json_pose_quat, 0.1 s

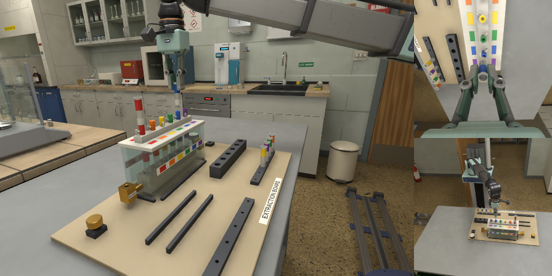R 822 364 1135, 0 0 -100, 100 1 0, 14. Base. Camera 457 888 1193, 44 -84 -32, -89 -45 -3
{"arm": {"position": [0.822, 0.364, 1.135], "rotation": [0.000, 0.705, 0.710, 0.000], "gripper": 0.014}, "base": [0.000, 0.000, 0.000]}

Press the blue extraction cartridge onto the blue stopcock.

{"arm": {"position": [0.824, 0.364, 1.134], "rotation": [0.001, 0.705, 0.710, 0.001], "gripper": 0.000}}
